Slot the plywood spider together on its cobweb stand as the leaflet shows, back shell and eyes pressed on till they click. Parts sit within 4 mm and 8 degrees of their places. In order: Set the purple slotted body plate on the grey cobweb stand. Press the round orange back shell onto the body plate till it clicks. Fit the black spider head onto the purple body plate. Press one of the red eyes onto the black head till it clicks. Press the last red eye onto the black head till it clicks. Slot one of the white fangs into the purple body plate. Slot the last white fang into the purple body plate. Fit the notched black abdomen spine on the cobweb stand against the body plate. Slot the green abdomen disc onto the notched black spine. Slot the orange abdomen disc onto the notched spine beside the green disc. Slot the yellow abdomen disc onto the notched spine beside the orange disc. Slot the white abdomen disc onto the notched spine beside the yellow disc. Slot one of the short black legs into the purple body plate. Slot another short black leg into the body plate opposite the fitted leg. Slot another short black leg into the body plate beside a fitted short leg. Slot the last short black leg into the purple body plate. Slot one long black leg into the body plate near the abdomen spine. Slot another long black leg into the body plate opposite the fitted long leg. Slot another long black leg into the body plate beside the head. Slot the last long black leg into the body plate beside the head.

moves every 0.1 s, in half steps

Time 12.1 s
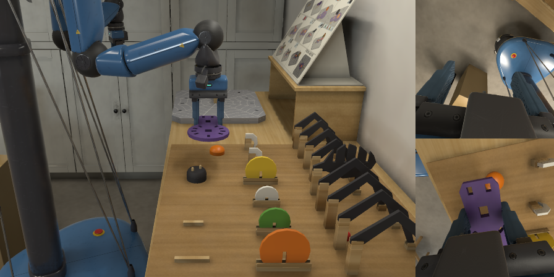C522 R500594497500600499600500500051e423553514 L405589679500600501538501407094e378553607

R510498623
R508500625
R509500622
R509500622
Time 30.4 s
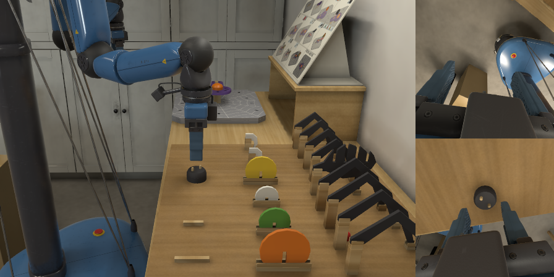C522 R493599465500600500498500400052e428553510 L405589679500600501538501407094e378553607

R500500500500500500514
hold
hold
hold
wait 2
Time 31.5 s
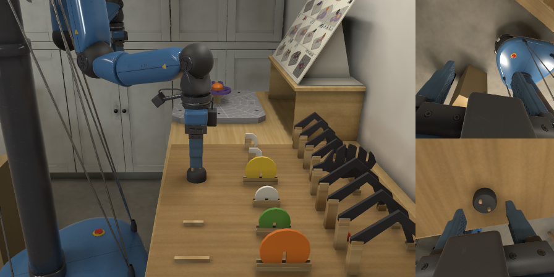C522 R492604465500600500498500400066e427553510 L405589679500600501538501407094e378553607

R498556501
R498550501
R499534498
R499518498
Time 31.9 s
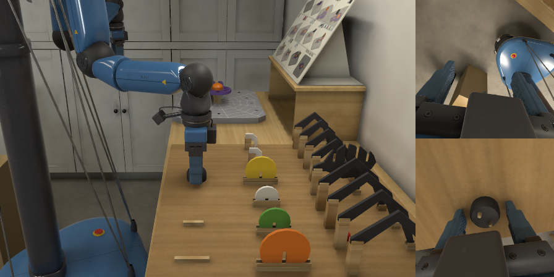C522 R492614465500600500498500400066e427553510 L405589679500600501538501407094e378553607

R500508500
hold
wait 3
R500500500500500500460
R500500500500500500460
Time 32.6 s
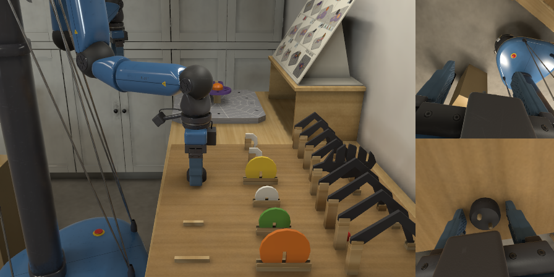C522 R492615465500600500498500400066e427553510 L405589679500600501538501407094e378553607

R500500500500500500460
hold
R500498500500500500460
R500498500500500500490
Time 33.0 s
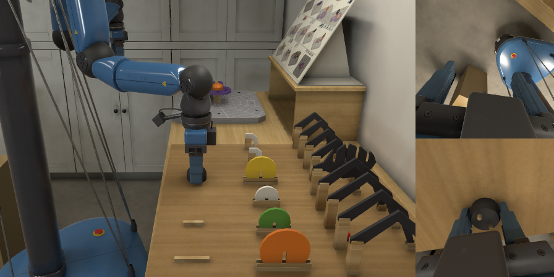C522 R492614465500600500498500400047e427553510 L405589679500600501538501407094e378553607

R500500500500500500490
R500500500500500500490
R500498500
R500494500
R500486507
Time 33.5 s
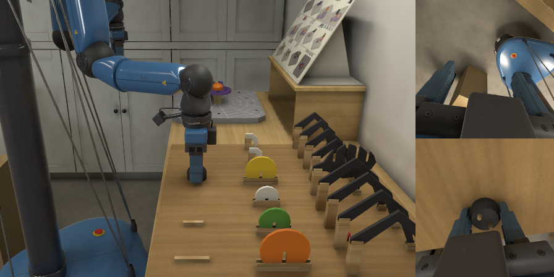C522 R492614465500600500498500400047e427553510 L405589679500600501538501407094e378553607

R500478517
R504472544500502500500
R508468573500504500500
R510470596500506500500
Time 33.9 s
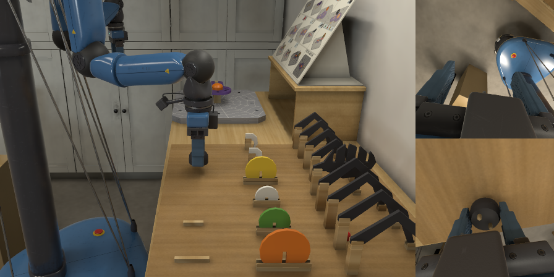C522 R494607477500600499496499400047e423553513 L405589679500600501538501407094e378553607

R512476612503510500500
R512480617503510500500
R512482617502510499500
R511484618502512499500
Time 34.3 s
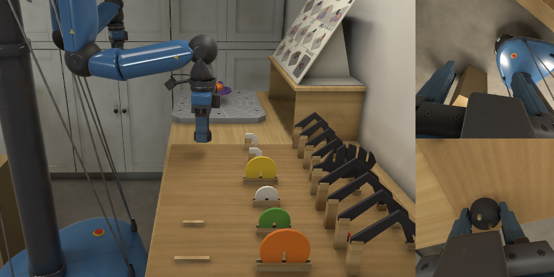C522 R496603503500600499488499401047e418553515 L405589679500600501538501407094e378553607

R512482617503514500500
R512482617503514500500
R514482618503514500500
R514484618503514500500
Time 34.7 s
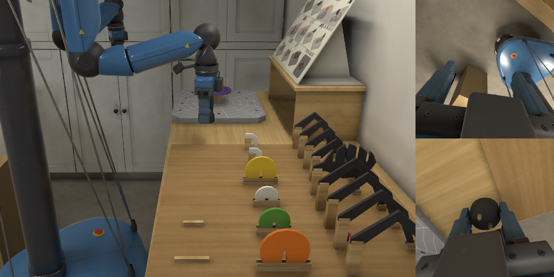C522 R499599526500600500479500402047e421553514 L405589679500600501538501407094e378553607

R514484618502514499500
R514482618500516500500
R514482618501516502500
R514482618503514500500
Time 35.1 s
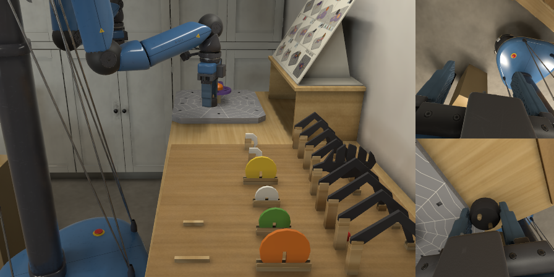C522 R502595555500600499467499406047e431552519 L405589679500600501538501407094e378553607

R514482618503514500500
R514482618503516500500
R514482618502514499500
R512482619502512499500
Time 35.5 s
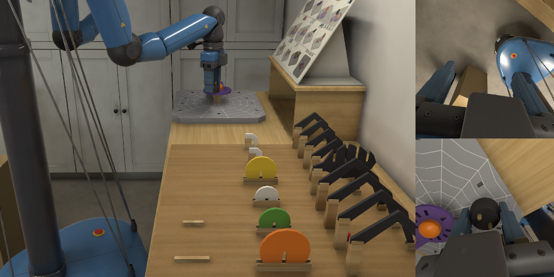C522 R504592581500600499457500410047e442549530 L405589679500600501538501407094e378553607

R513482621502512499500
R515482620500512500500
R514484618501512502500
R514488616503510500500
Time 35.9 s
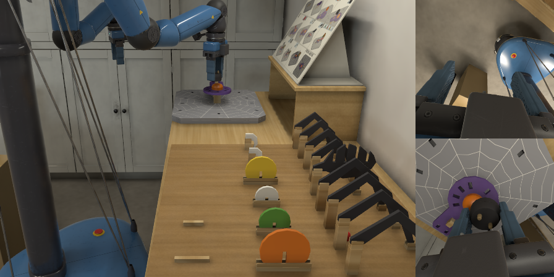C522 R507588607499600499449499414047e453541547 L405589679500600501538501407094e378553607

R512496609502508499500
R509508592502506499500
R507518569
R505522541
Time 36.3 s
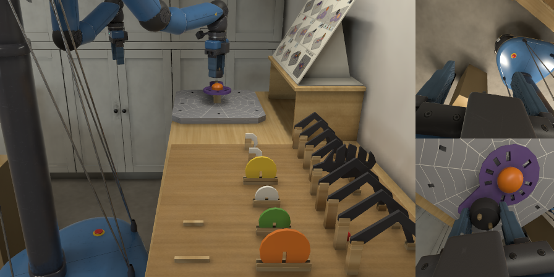C522 R509591625500600499446499416047e459530562 L405589679500600501538501407094e378553607

R503520518
R503512505
hold
hold
hold
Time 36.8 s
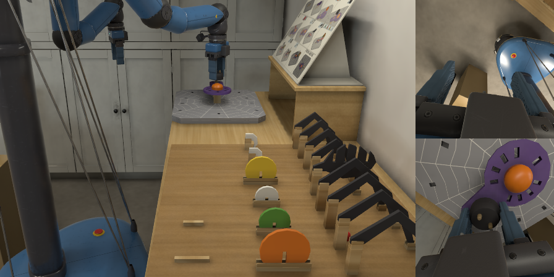C522 R509593627500600500446500416047e460528564 L405589679500600501538501407094e378553607

R500502500
R500506500
R500510500499502498500
R500510500
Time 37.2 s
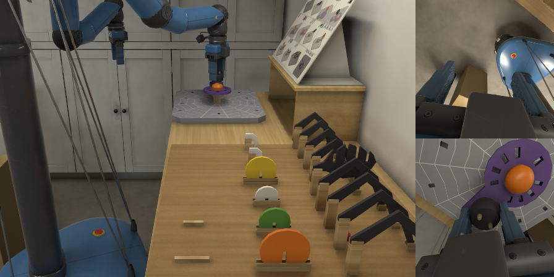C522 R509595627500600500445500416047e460527564 L405589679500600501538501407094e378553607

R498508501
R498510501
R500510500
R500508500
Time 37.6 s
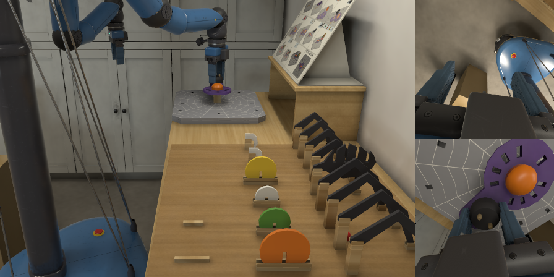C522 R509597627500600499445500416047e460527564 L405589679500600501538501407094e378553607

R500510500
R500510500
R500506500
hold
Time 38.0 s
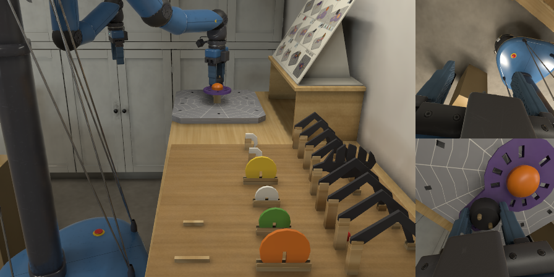C522 R509599627501600500445500416047e461527565 L405589679500600501538501407094e378553607

hold
hold
R502502499500500500511
R503500500
hold
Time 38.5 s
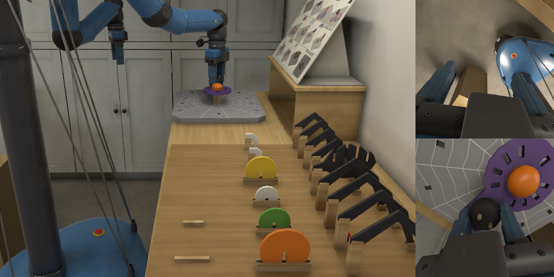C522 R509599627500600500445500416047e461527565 L405589679500600501538501407094e378553607

hold
hold
hold
R500498500
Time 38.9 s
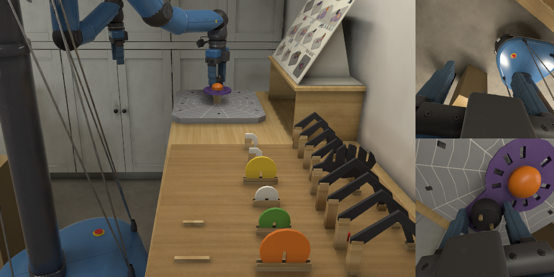C522 R510599627501600500445500416058e461527565 L405589679500600501538501407094e378553607

R500492500
R500478500
R499462498
R500434500
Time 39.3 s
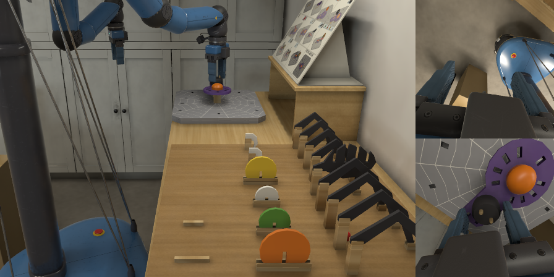C522 R510594627501600500445500416058e460527564 L405589679500600501538501407094e378553607

R500414500
R500416500
R499432498
R499462498
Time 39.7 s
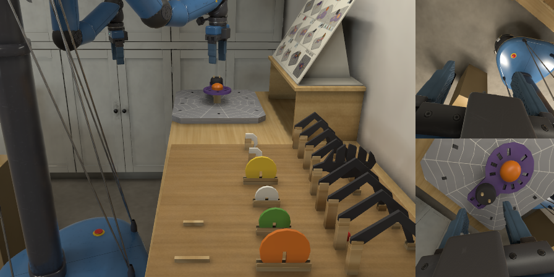C522 R510578627501600500445501416058e460527564 L405589679500600501538501407094e378553607

hold
R500500500
hold
B500500501
B497494507
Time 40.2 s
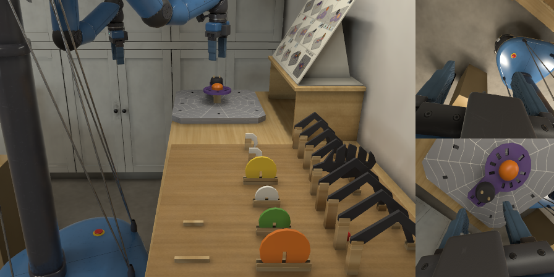C522 R510575627501600500445500416058e460527564 L405589679500600501538501407094e378553607

B492483517
B487472528
B484465535
B482461538
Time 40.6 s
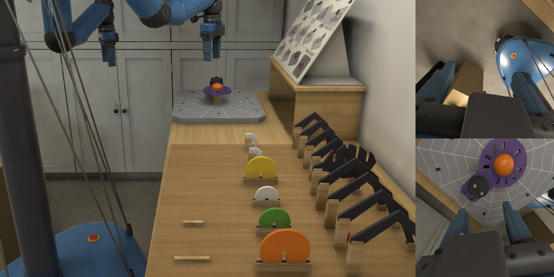C522 R503575626501600499452500412058e459527559 L395590669500600500545500411094e374553595

B483463536
R501500502 B486470531
B491480522
B496491510
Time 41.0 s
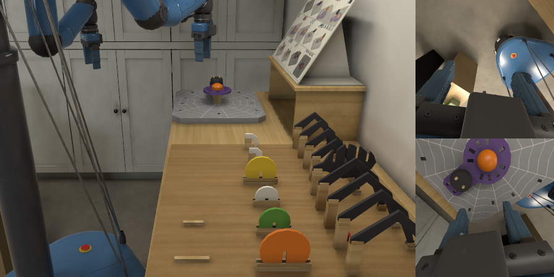C522 R496575620501600500460501408058e458527551 L385589654500600501553501415094e370553578

hold
hold
hold
hold
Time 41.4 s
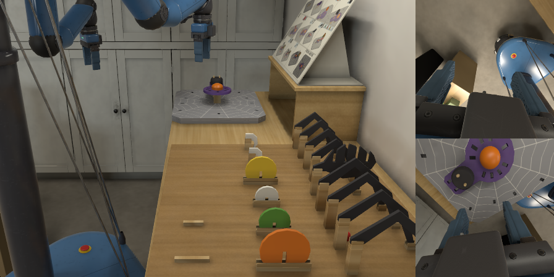C522 R496575622501600500461500408058e458527551 L384590655500600500553500415094e370553578

hold
hold
hold
hold
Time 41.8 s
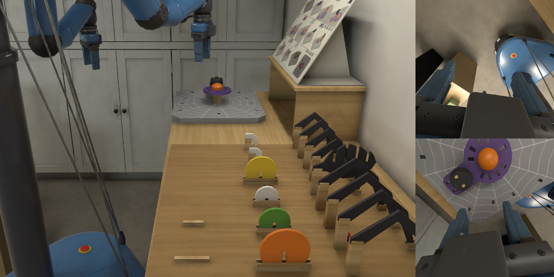C522 R496575620501600500461500408058e458527551 L384589654500600501553501415094e370553578

R506486484500500500536
R511474459500502500500
R518474427504506498500
R526480401508510494500
